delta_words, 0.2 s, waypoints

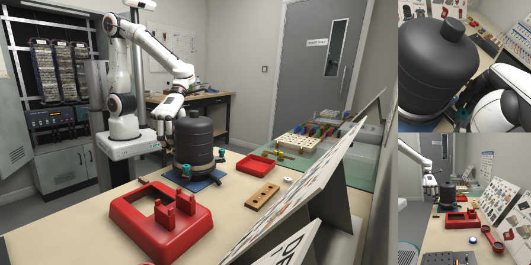R -93 269 742, 6 100 -3, -48 0 -88, 17, tips 21 47 176, 34 85 178, 9 86 178, -14 58 84, -30 58 75. Base. Camera 361, 0 29 96, 100 -1 0

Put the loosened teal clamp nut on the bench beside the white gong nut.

R up 9 tipaway 0 close 15t502514496i498492497m499493497r499501497l500501498
